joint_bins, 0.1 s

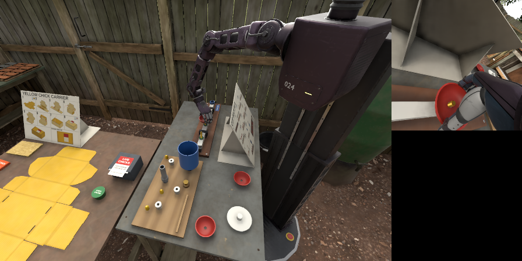R joints 21 82 -94 70 -25 51 18, 138 -465 111, 1 -5 -100, -18 98 -5, 72, tips 12 -7 104, 18 78 105, 3 78 105, -11 72 102, -23 74 91. Torso joints 851. Base. Camera 628 252 758, -38 -66 -65, -85 52 -3

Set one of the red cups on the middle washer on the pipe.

127 127 128 127 129 128 127 180 128 128 128 128 128 128 128 128 128 128 128 128 128 128 128 128 128 128 128
